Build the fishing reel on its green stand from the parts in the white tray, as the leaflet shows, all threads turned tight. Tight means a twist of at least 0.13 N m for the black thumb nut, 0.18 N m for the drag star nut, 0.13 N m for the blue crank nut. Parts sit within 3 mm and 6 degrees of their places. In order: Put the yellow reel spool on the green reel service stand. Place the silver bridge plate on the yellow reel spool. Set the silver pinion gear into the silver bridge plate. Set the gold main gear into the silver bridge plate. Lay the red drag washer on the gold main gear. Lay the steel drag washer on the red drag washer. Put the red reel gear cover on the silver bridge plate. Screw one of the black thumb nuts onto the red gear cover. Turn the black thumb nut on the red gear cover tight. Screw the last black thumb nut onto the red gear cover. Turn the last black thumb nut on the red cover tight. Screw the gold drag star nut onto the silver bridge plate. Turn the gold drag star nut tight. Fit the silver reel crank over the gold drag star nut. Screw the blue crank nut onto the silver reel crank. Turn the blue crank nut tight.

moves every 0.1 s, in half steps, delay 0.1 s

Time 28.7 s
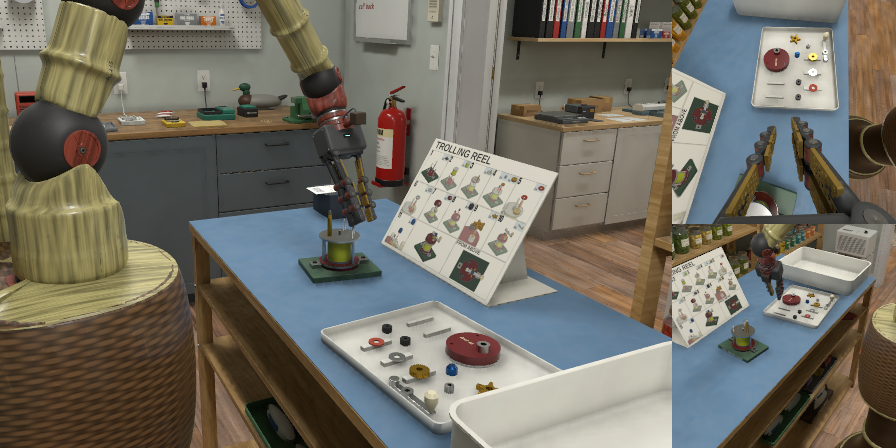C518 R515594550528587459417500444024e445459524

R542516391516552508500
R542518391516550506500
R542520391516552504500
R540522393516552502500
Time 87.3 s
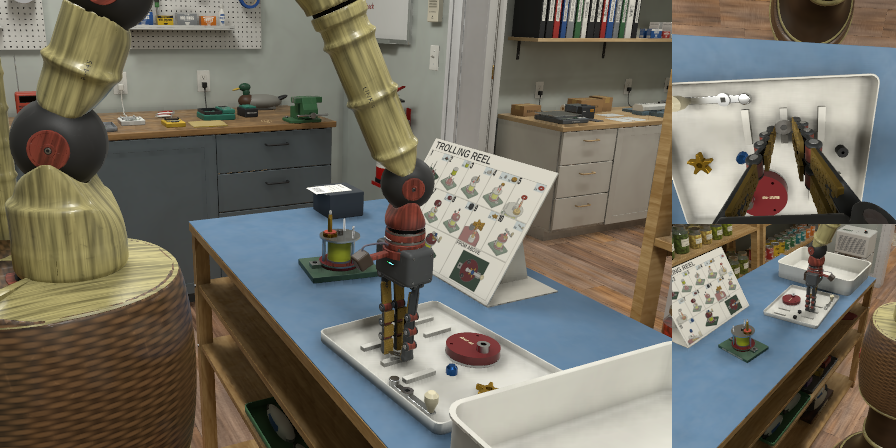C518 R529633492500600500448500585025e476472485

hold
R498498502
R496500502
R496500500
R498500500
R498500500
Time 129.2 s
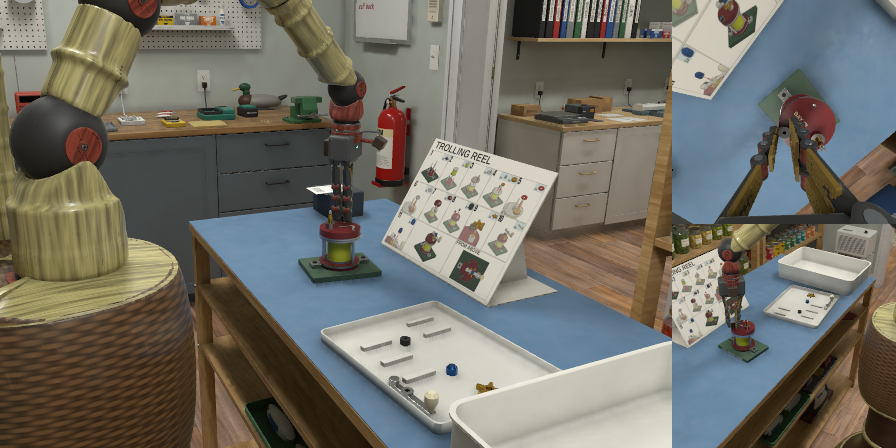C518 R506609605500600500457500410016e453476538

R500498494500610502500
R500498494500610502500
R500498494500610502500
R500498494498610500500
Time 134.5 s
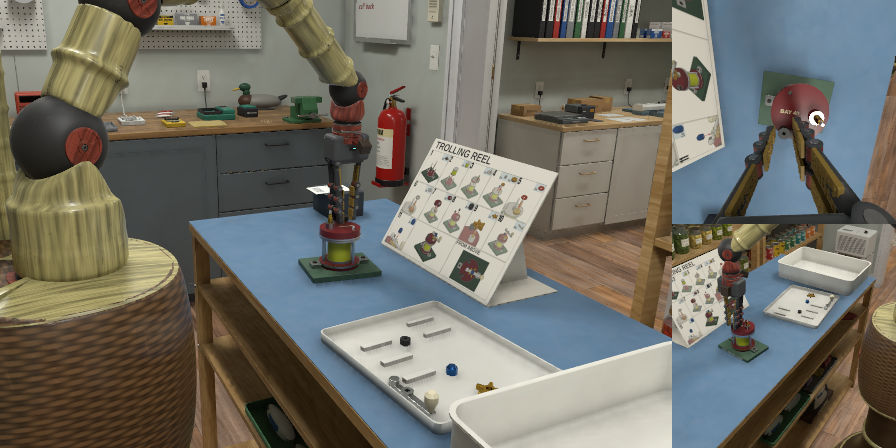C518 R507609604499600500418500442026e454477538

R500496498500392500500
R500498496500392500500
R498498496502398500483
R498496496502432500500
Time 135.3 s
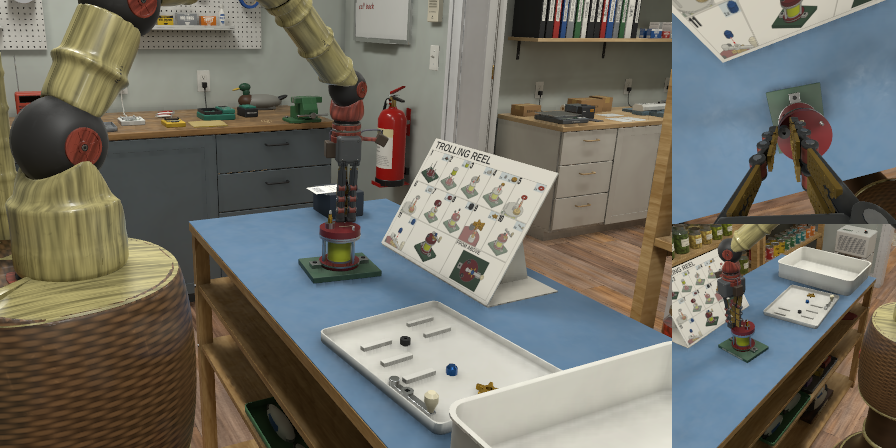C518 R507609605500600500518500402017e454477538

hold
hold
R500496496500546500500
R500496496500592500500
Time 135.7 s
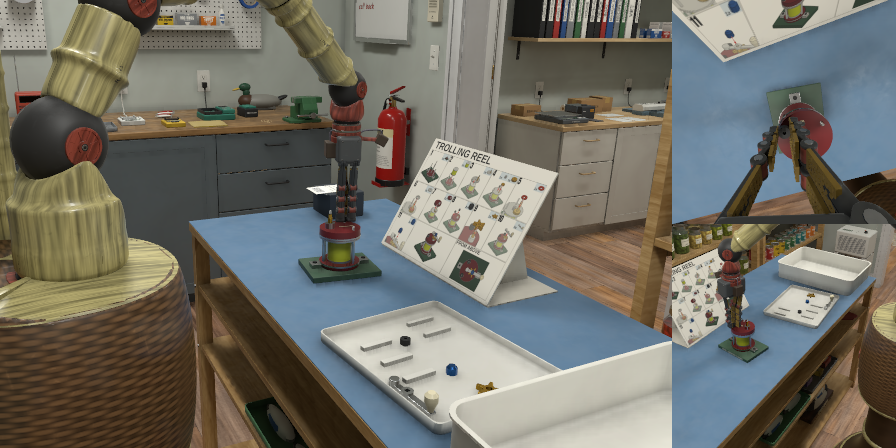C518 R507609605499600500518500402016e454476538

R500498496500608500500
R500498496500608500500
R500498494500610502500
R500496494500610502500
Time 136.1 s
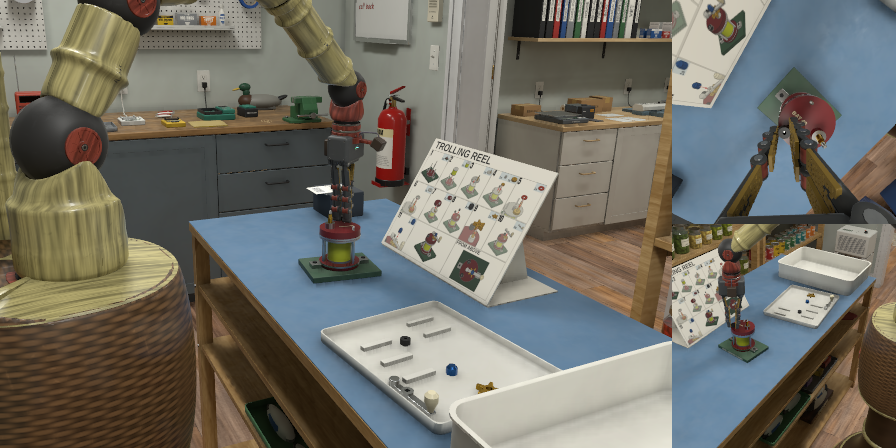C518 R507609605500600500447500415016e453476538

R500498494498608500500
R500498494498608500500
R500498494500610502500
R498496494500610502500
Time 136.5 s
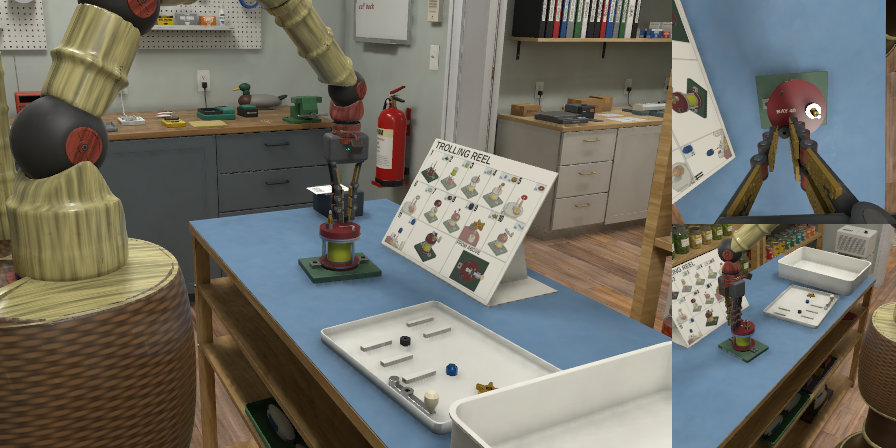C518 R507609605500600500402500481016e453476538

R498496496500608502500
R498498496500608502500
R498496496500610500500
R498496496500610500500
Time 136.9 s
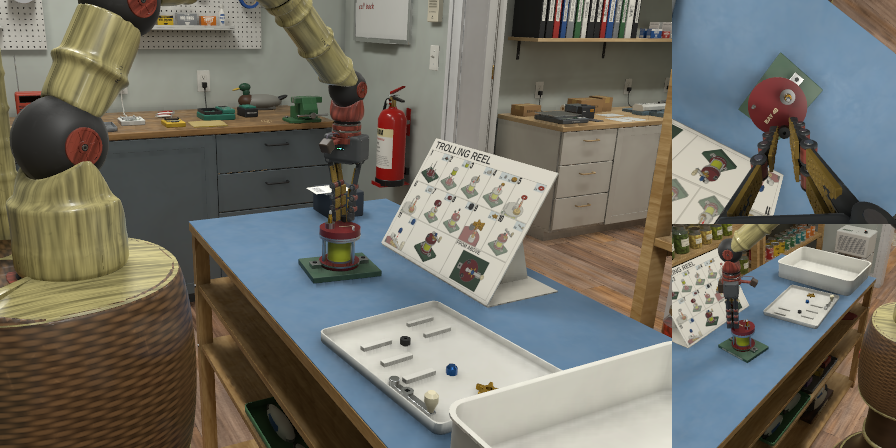C518 R507609604500600500419500559016e454476537

R498496496500608502500
R500496496500608502500
R498496496500608502500
R498496496500610500500
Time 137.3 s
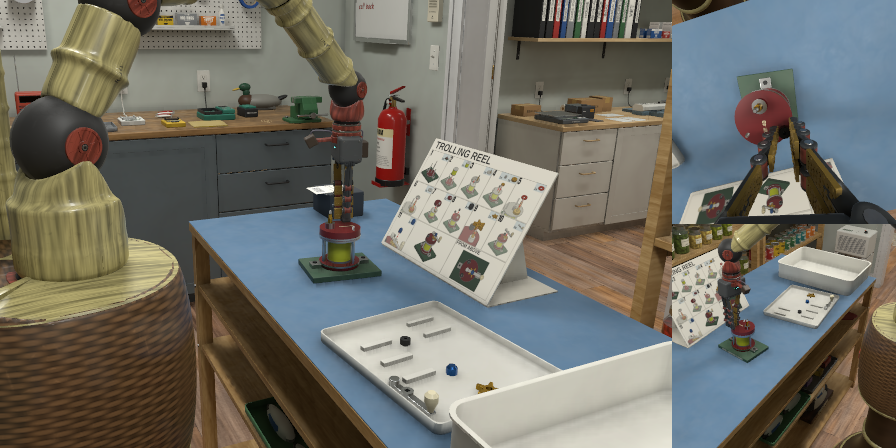C518 R507609604500600500488500599016e454477538

R498496496500610500500
R500498496500608502500
R500496496500608502500
R500496496500610500500
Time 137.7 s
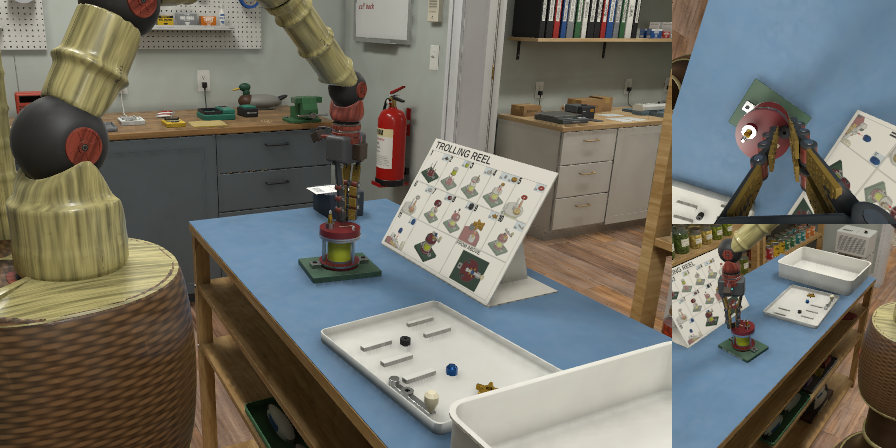C518 R507609604499600500564500577016e454477537

R500496496498610500500
R500496496498608500500
R500496496500608500500
R500496496500602500510
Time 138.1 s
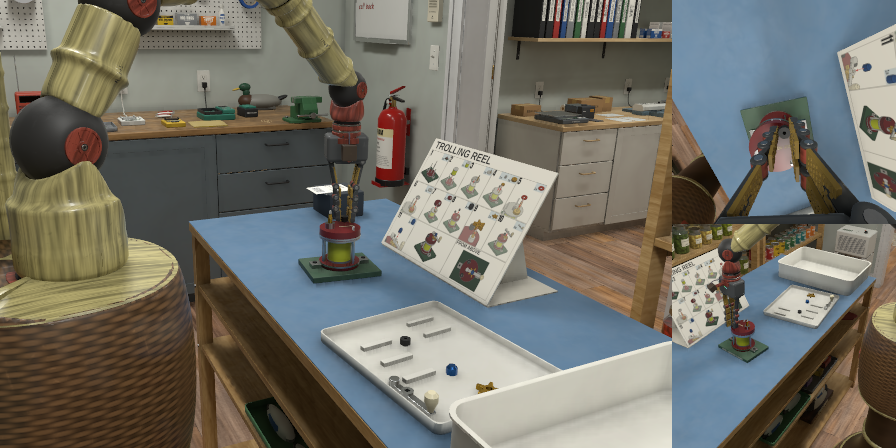C518 R506609604499600500600501506016e454477538

R500496496500566500500
R500496496500528500500
R500496496500508500500
hold
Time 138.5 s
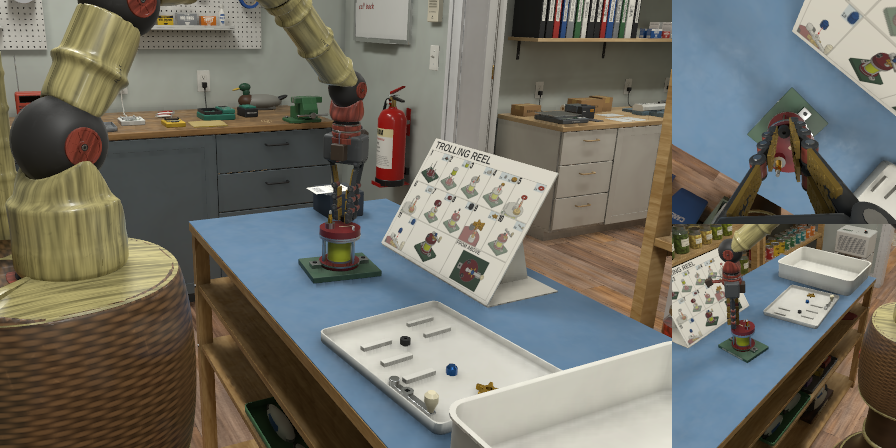C518 R507609604500600500590501456021e454476537

hold
hold
hold
hold
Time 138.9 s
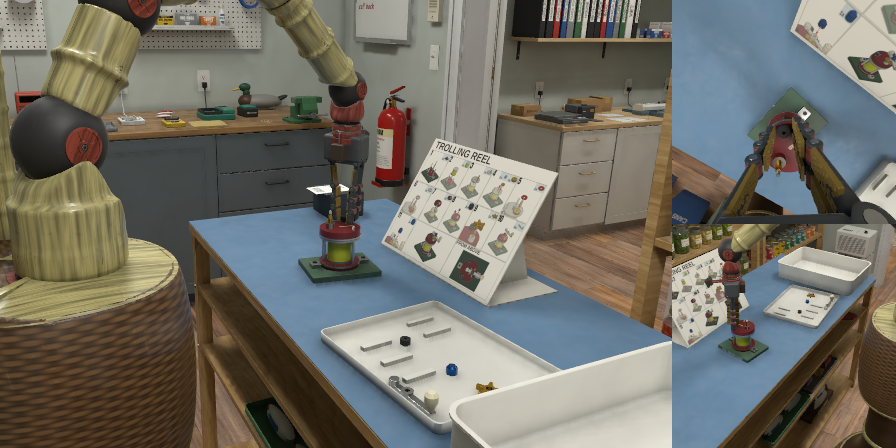C518 R507609604500600500590500455026e454477538

R500496496500454500500
R500496496500410500500
R500496498500394500500
R498496498500392500500
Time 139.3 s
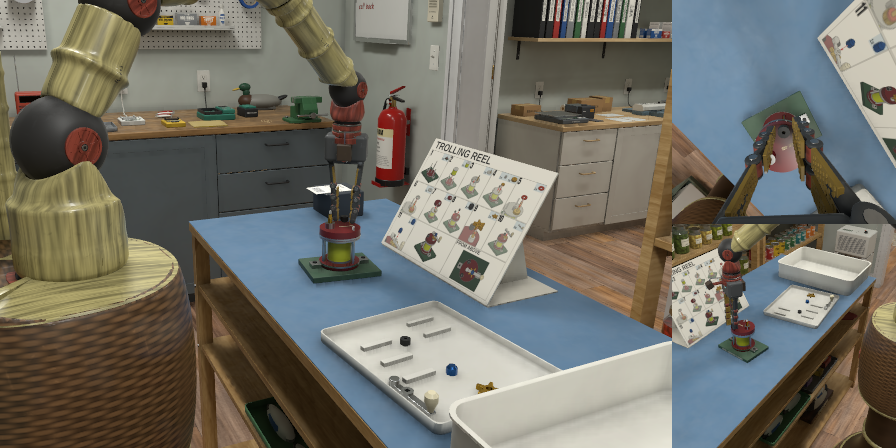C518 R507609604499600500600501497026e454477538

R498496496500390500500
R498496496500390500500
R500496496502392500500
R500498496502392500500
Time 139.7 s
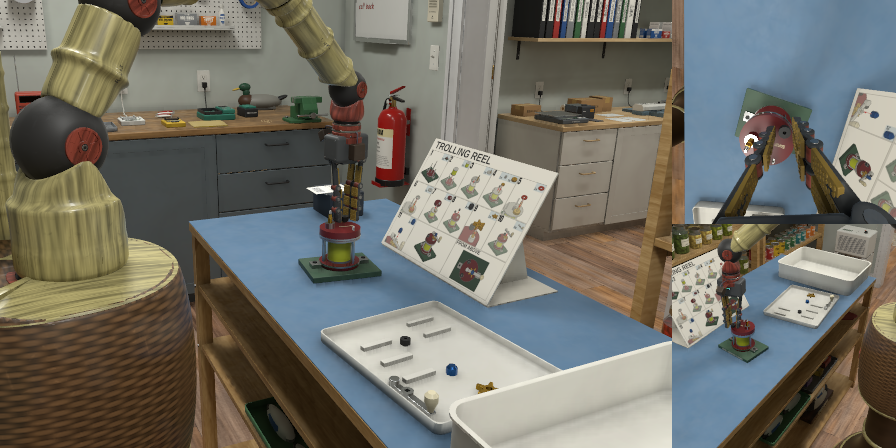C518 R506609604499600499570501571026e454477538

R500498496500392500500
R500496498500392500500
R500496498500392500500
R500496496500390500500
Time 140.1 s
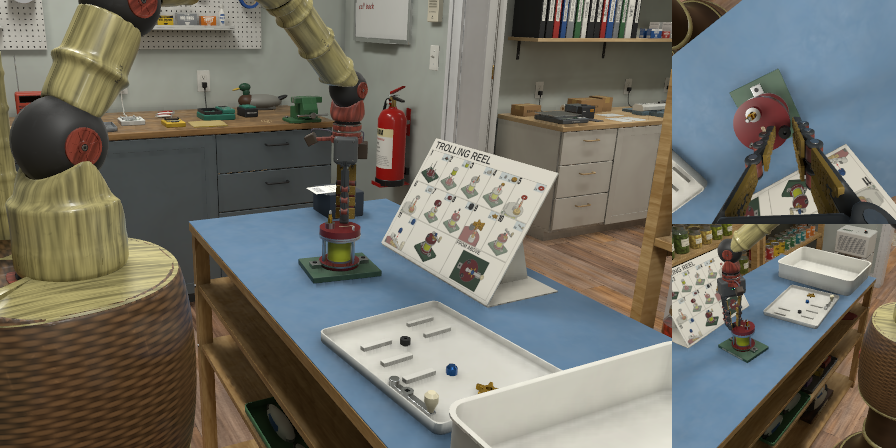C518 R507609604499600500497500600026e454477538

R498496496502390500500
R500496498502392500500
R500496498500392498500
R500496498500392498500
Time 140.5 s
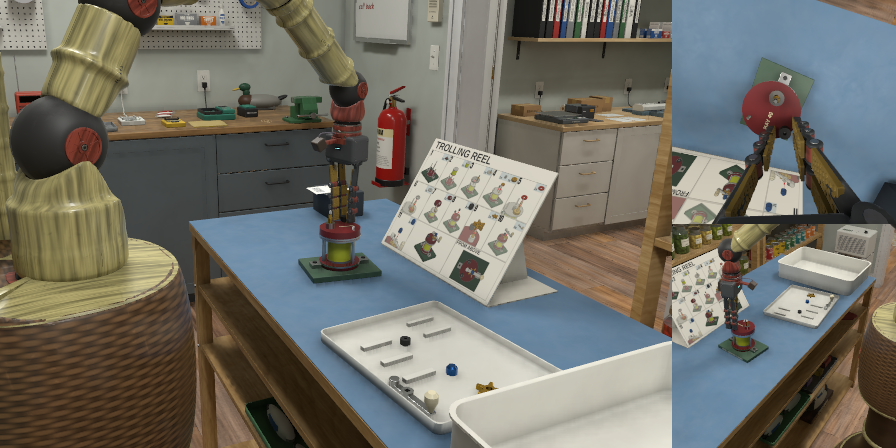C518 R507609604499600500425500566026e454477538

R498496498500392500500
R498496498500392500500
R500496498502392500500
R500496496502390500500
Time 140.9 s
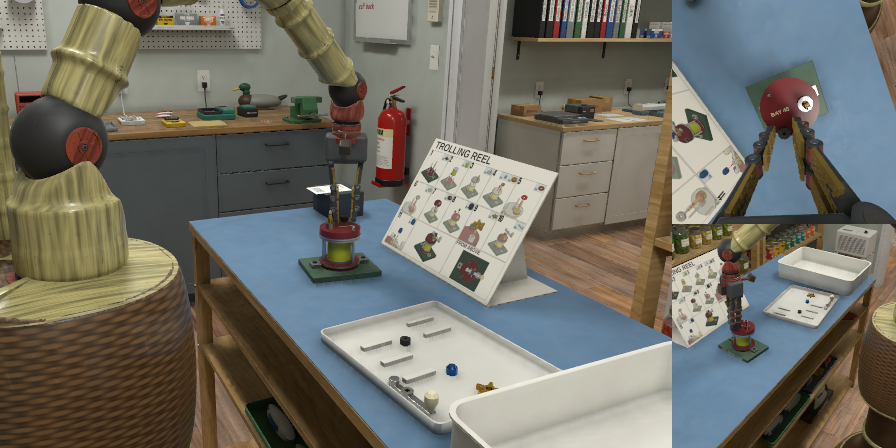C518 R507609604500600500400500491026e454477538

R500496496500390500500
R498496498500392498500
R498496498500392498500
R498496498500392500500
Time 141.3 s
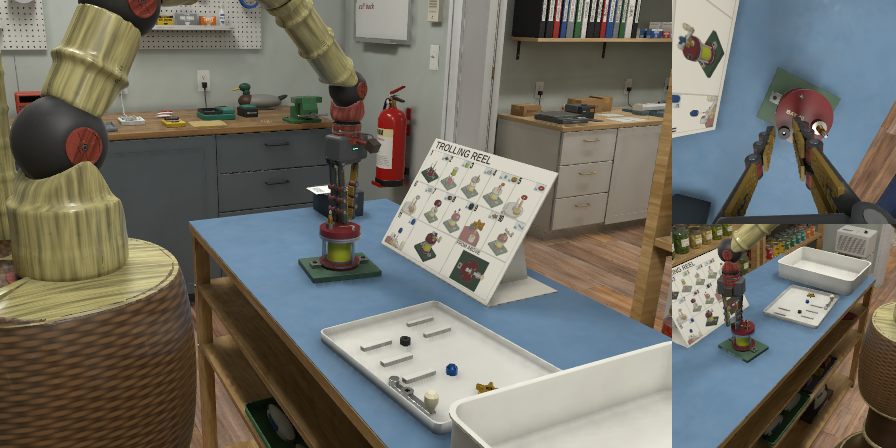C518 R507609604500600500439500421026e454477538

R498496498500392500500
R500498496502398500483
R500496496502432500500
R500496496500472500500
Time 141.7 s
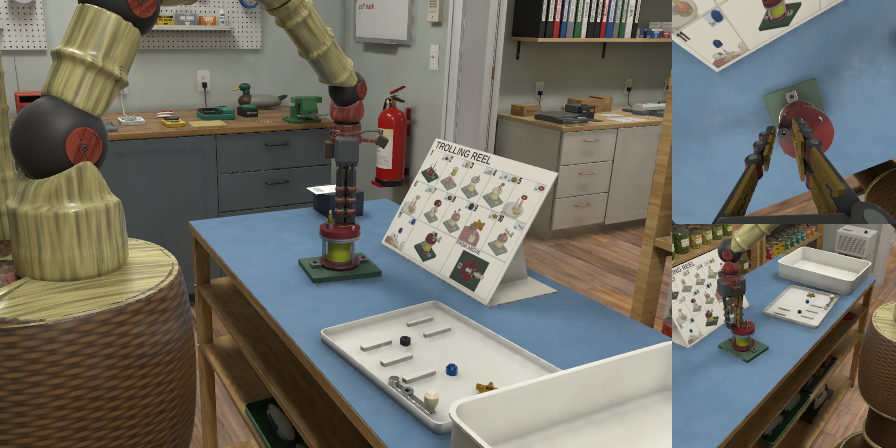C518 R507609604500600500510500401027e454477538

R498496498
R498498498500498500500
hold
R500496496
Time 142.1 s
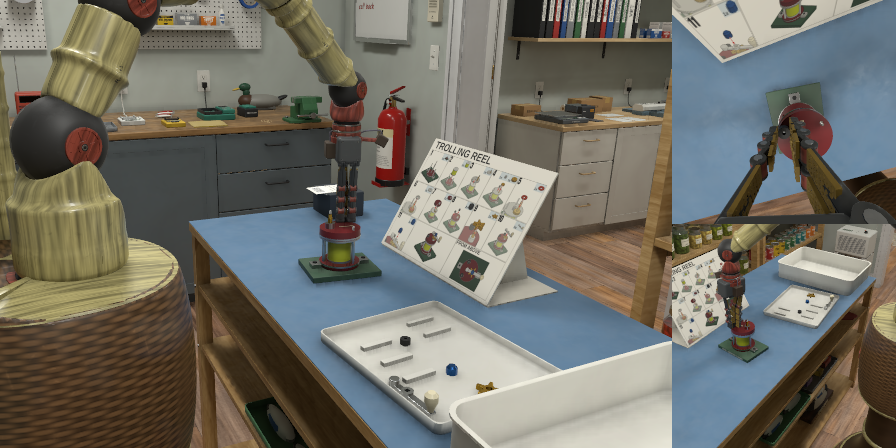C518 R507609605500600500517500401017e454477538

hold
R500496496500500500493
hold
hold
R500496496500546500500
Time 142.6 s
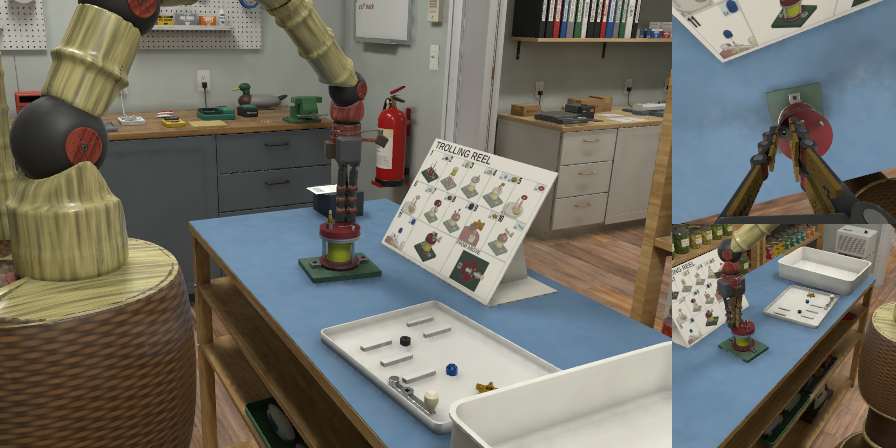C518 R507609605499600500517500401016e454477538

R500496496500592500500
R500496496500608500500
R500496496500610500500
R500496496500610500500
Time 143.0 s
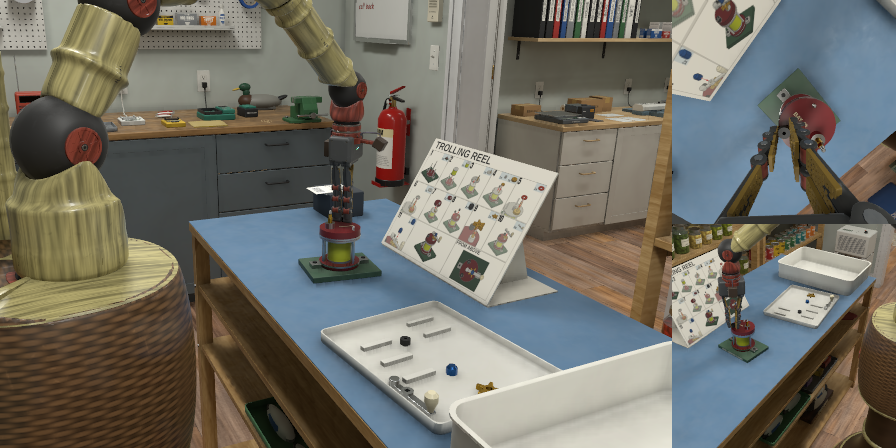C518 R507609605500600500455500411016e454477538

R500496496500610500500
R500496496500610500500
R500496496500610500500
R500496496500610502500
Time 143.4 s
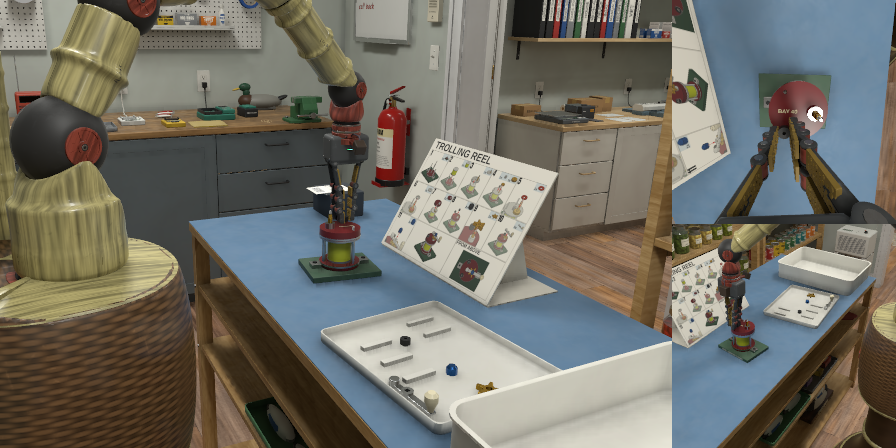C518 R507609605500600500404500472016e453477538

R500496496500608502500
R500496496500608500500
R500496496500610500500
R500496496500610500500
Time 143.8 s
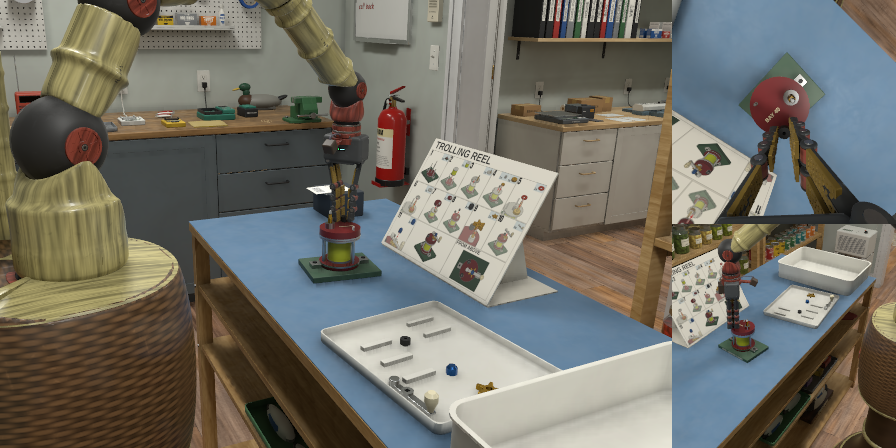C518 R507609604500600500414500550016e454477538

R498496496500608500500
R498496496500608502500
R498496496500608502500
R500496496500610500500
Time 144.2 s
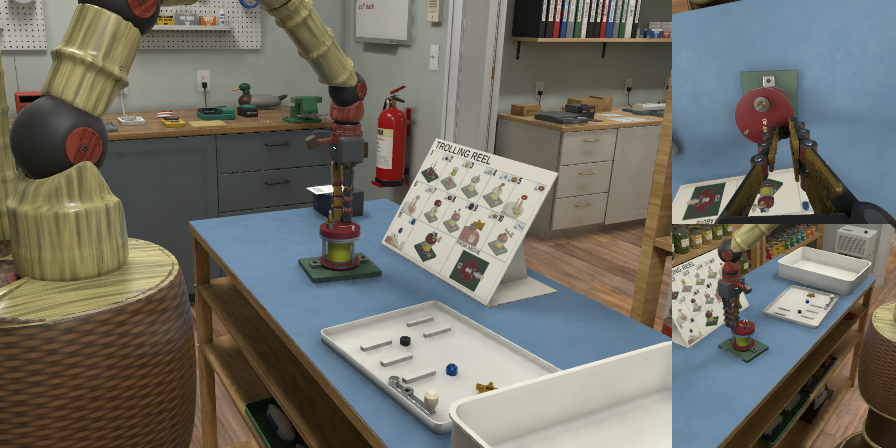C518 R507609604499600500478500597016e454477538

R498496496500610500500
R498496496500608500500
R498496496500608500500
R498496496500608500500
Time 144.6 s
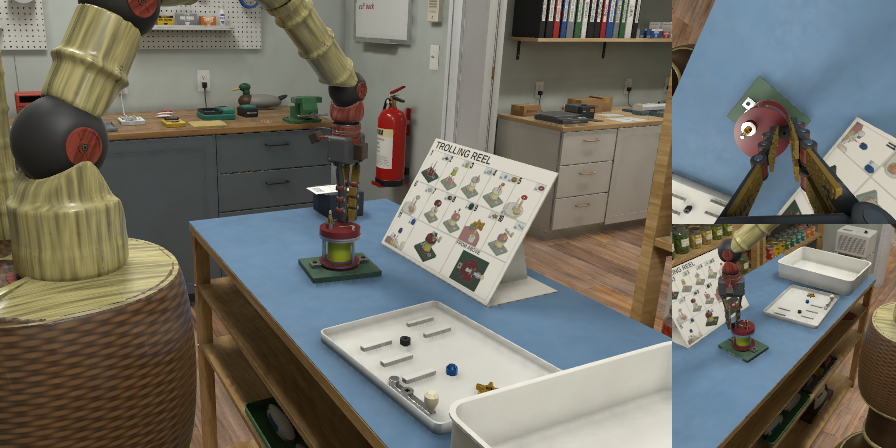C518 R507609604500600500556500583016e454477538

R498496496500608500500
R500496496500608502500
R500496496500610502500
R500496496500610500500
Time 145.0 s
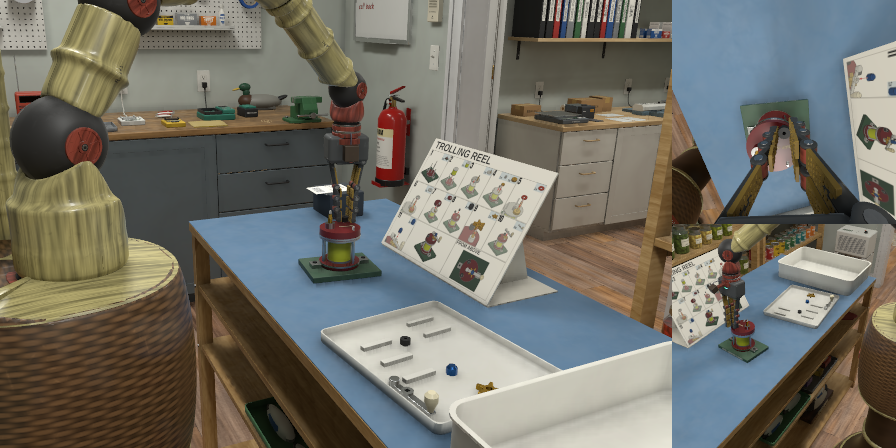C518 R507609604499600500599501516016e454477538

R500496496500602500510
R500496496500566500500
R500496496500528500500
hold
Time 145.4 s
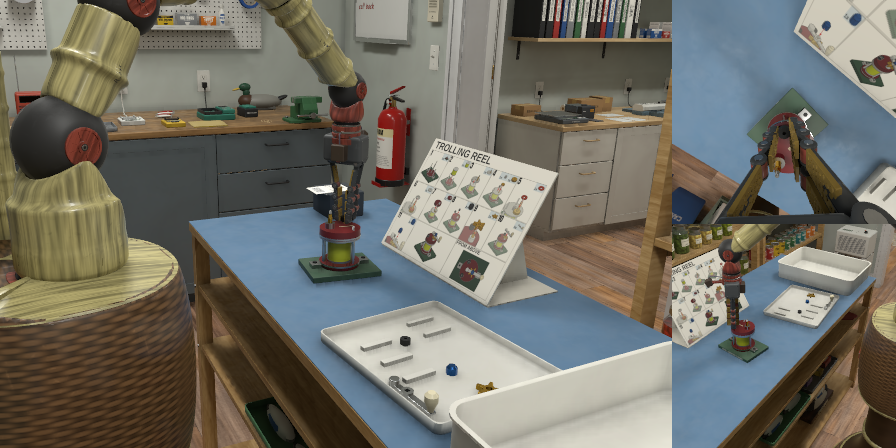C518 R506609604500600500590501457016e454477537

hold
hold
R498496500500500500500
hold
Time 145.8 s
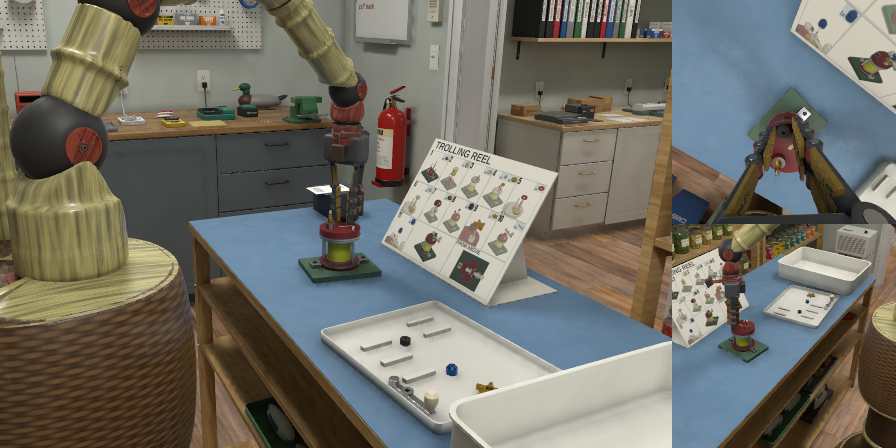C518 R507609604500600500590501456026e454477537

hold
hold
R500496496500454500500
R500496496500410500500
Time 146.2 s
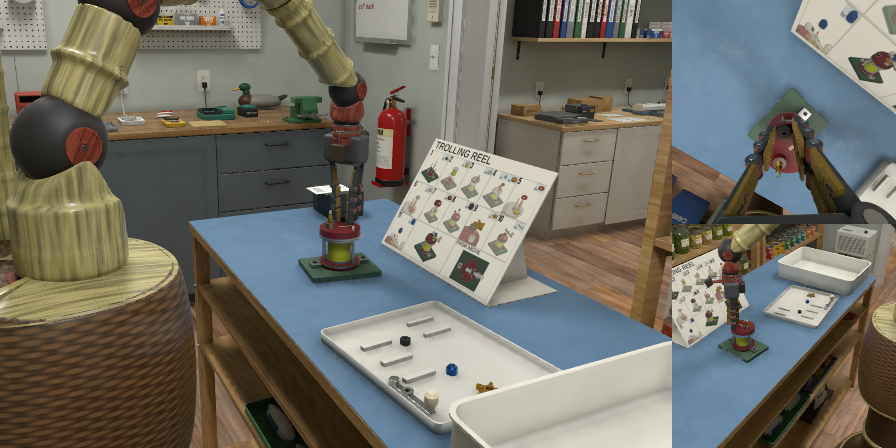C518 R507609604500600500591501459026e454477538

R498496496500392500500
R498496496500392500500
R498496496500392500500
R500496498500392500500
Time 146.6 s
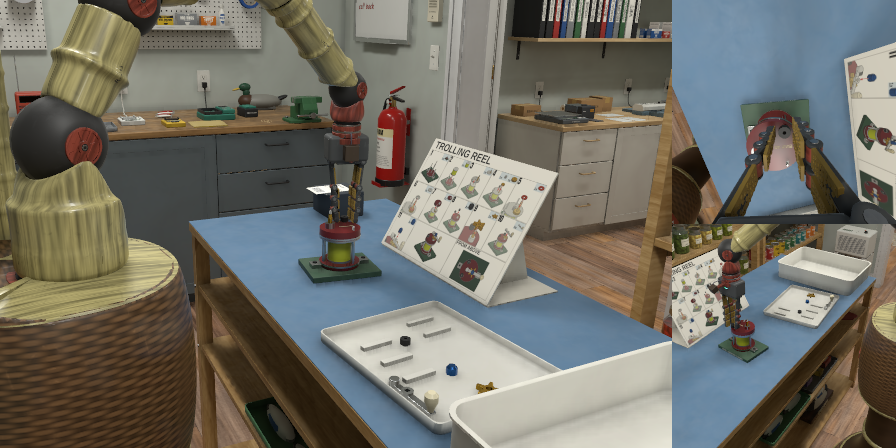C518 R506609604499600500593501537026e454477538

R500496498502390500500
R500496496502390500500
R500496496500392500500
R500496496500392500500
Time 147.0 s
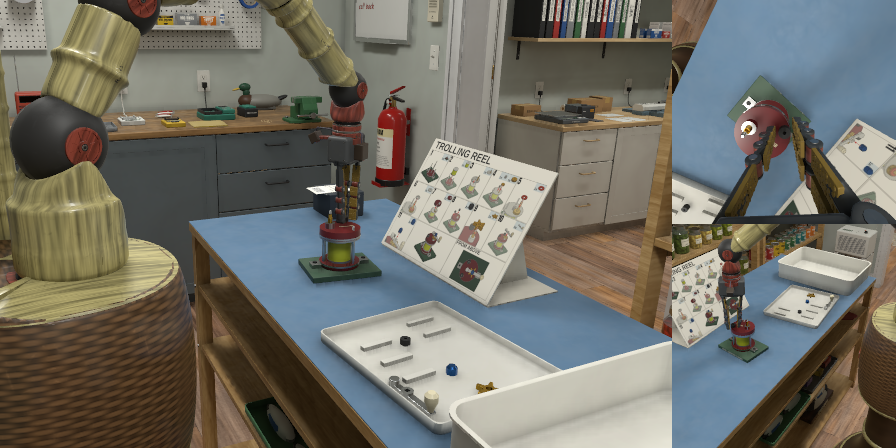C518 R507609604499600500536500593026e454477538

R500496498500392500500
R500496498502392498500
R498496498502392500500
R498496496500392500500
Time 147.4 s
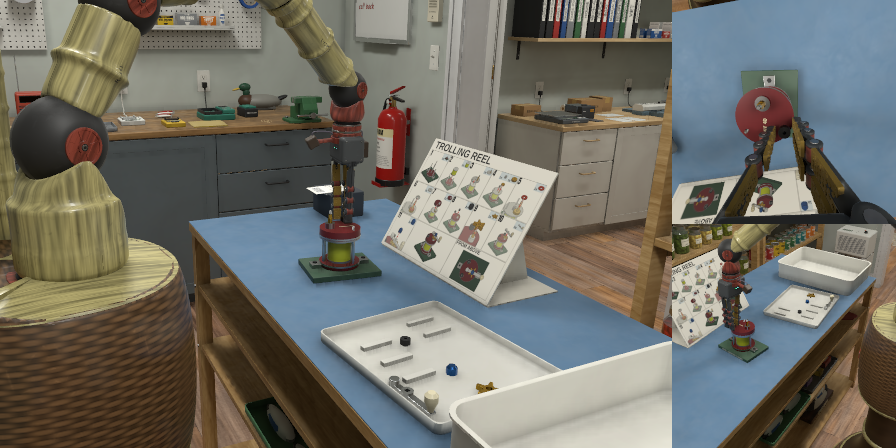C518 R507609604500600500457500590026e454477538

R500498496500390498500
R500498498500390498500
R500496498500392500500
R500496498500392500500
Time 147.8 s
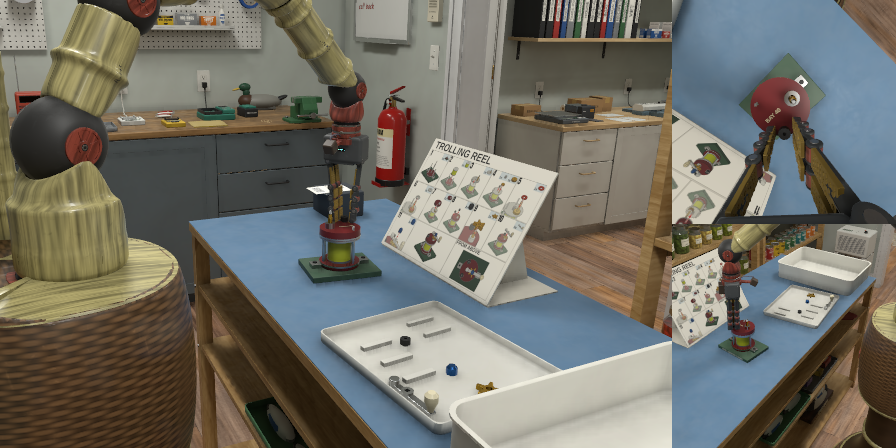C518 R507609604500600500405500530026e453477538

R500496498500392500500
R498496498500392500500
R498496498502392500500
R498496496502390500500
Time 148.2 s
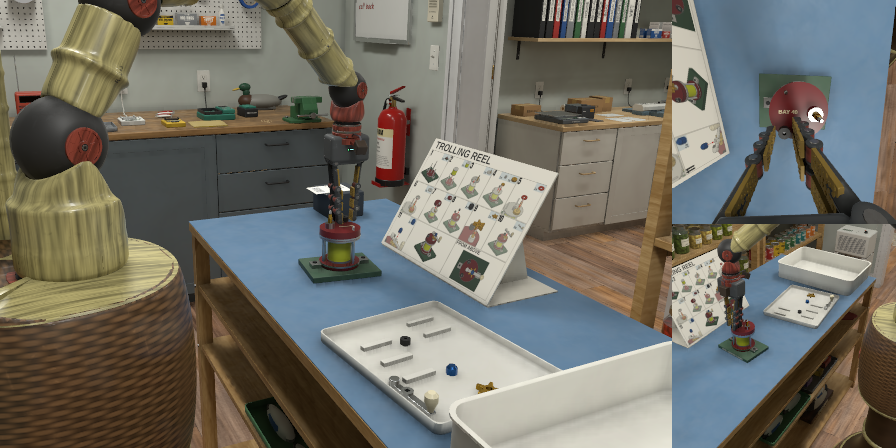C518 R507609604500600500412499452026e454477538

R500496496500390500500
R500496498500392498500
R498496498502392498500
R498496498502398500483
